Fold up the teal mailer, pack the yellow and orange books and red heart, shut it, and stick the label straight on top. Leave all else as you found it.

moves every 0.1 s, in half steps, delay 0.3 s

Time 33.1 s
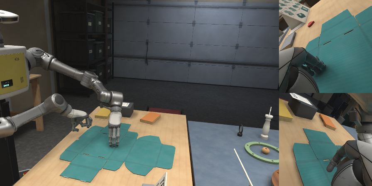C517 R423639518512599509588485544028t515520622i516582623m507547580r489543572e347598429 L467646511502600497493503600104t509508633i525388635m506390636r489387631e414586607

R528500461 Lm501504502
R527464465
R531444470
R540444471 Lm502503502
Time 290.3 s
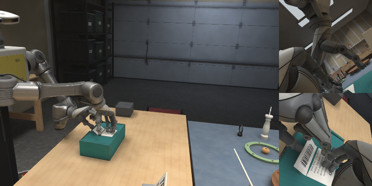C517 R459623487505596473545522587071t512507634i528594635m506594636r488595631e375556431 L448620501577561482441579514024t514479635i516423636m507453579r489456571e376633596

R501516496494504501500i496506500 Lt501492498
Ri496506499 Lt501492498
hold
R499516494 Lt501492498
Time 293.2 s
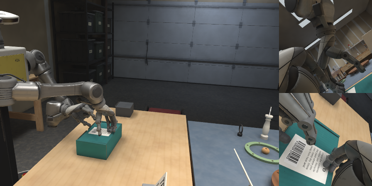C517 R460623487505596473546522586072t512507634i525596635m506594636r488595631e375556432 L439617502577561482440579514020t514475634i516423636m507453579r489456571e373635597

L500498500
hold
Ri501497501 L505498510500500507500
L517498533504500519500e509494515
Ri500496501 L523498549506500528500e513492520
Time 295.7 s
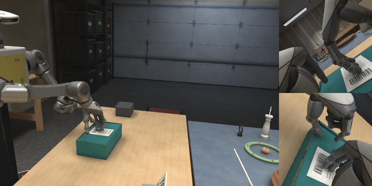C517 R443623491506596472546522586070t512507634i524593636m506594636r488595631e368556424 L446624519552585488418553519017t515472633i516423636m507453579r489456571e374634605

R508508498 Lt498512502
R529508492e520494520
R538508489 Lt498514501
R541508488
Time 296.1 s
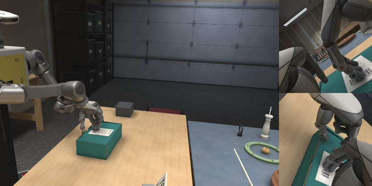C517 R439623493506596472546522586071t512507634i525595635m506594636r488595631e366557421 L446624519552585488418553519017t515472634i516423636m507453579r489456571e374634605

R539508487 Lt497515501
R539508487i498505500 Lt497516501
R539508487
R541508488i497505500 Lt497516501
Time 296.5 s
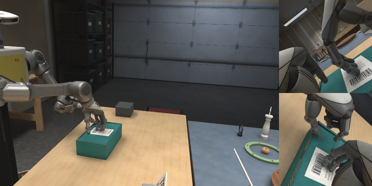C517 R446623491505596473545522586071t512507634i529594636m506594636r488595631e369555425 L446624519552584488418554519018t515472634i516423636m507453579r489456571e374634605

R539506487i496504500 Lt497517501
R538506489i496504499
R538506489i496504499 Lt497518501
R532494492 L500494500
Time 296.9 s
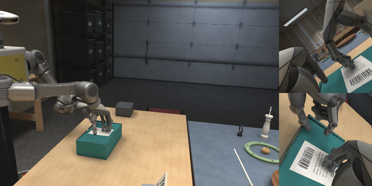C517 R454623489504596473545522586071t512507634i527595636m506594636r488595631e373556429 L446624519552584488418554519018t515473634i516423636m507453579r489456571e374634605

R516472494496500499500 L499472502t497518502e516488494
R503462499i500501500 L497464501t497515501e519486493
R496472502i501497501 Lt500501500
Ri502496501 L494490501500500500500t502489499
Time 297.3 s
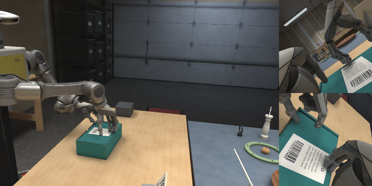C517 R461622487504596472545523586073t512507634i523598635m506594636r488595631e376556433 L446622519552585488417553519025t514480634i516423636m507453579r489456571e375634605

Lt502486499
hold
hold
Lt500498500
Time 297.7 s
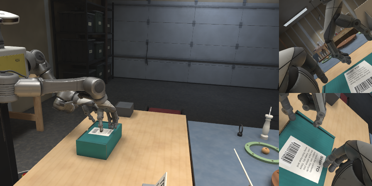C517 R461618487505596471545524586071t512507634i524595636m506594636r488595631e376553433 L446618519552585488417553519029t513483635i516423636m507453579r489456571e377633604

R498496503
Lt500499500
hold
hold
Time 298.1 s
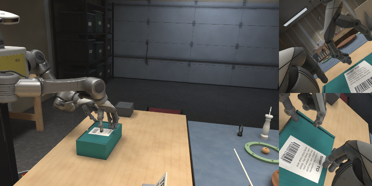C517 R462618487504596471545524586071t512507634i525595636m506594636r488595631e376553433 L446618519552585488417553519021t514476634i516423636m507453579r489456571e377632604

R497470501t499496500i500503500m500504500r500503500 L499470502t499503500i500497500
R494444498501502498500t499493500i500507500m500507500r500507500 L500444507500502500500t499506500i500493500
R474446485508514495500t498490500i500510500m500510500r500510500e473474464 L504448534504514505500t498509500i500490500
R450468470517524492500t498489500i500511500m500511500r500511500e446490432 L509466563508526513500t498511500i500489500
R440478464523530491500e428502420 L510474576509534515500t498511500i500489500
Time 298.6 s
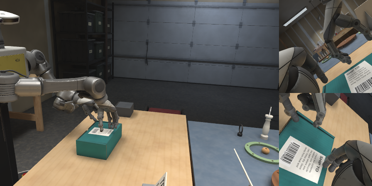C517 R462616487504596471545524586072t511507634i525595636m507595636r488596632e376552433 L446616519552585488417553519021t514476634i516423636m507453579r489456571e378632603

R439480462523530491500e423506424 L511476579509536515500t498512500i500489500
R440482461523530491500 L513476580510536514500t498511500i500489500
R440482461523530491500 L513476580510534514500t498511500i500489500
R439482462523530491500 L511476579509534515500t498511499i500489500
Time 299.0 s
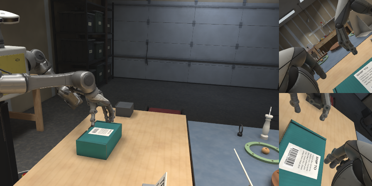C517 R454607482506598480559513580098t509494634i525608636m507608636r488608632e366548421 L447608530543589484418546535040t512488634i516410636m507453580r489456571e384626615

R439482462523530491500 L511476579509534515500t499508499
R439482462523530491500 L512478577509534515500
R442484465522528493500 L513480573507532514500
R453488470519522493500 L510482561506526513500
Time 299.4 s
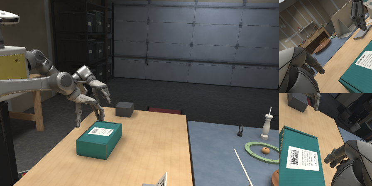C517 R441603475511599494575495566099t509493634i525609636m507609636r488609632e348550406 L450604546530594482426534558061t510502634i516395636m507453580r489456571e388616636

R465490477513518494500 L508484546505520510500i500499500
R480496487 L505492525503512507500
hold
R499500502502500501500
